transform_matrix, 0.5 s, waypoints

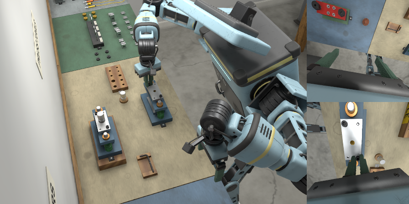R 395 -201 1018, 1 0 -100, 98 22 1, 12. L 376 398 1205, 0 0 -100, 0 -100 0, 110. Base. Camera 679 897 2060, -18 -67 -72, -95 30 -4
right matrix: -0.218 0.976 0.009 0.395 0.976 0.218 0.002 -0.201 0.000 0.009 -1.000 1.018; gripper: 0.012
left matrix: 1.000 0.001 -0.002 0.376 0.001 -1.000 -0.002 0.398 -0.002 0.002 -1.000 1.205; gripper: 0.110
base: 0.000 0.000 0.000

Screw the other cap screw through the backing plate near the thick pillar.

right matrix: 0.072 0.997 0.009 0.396 0.997 -0.072 -0.001 -0.201 -0.001 0.010 -1.000 1.018; gripper: 0.000
left matrix: 1.000 0.001 -0.002 0.376 0.001 -1.000 -0.002 0.398 -0.002 0.002 -1.000 1.204
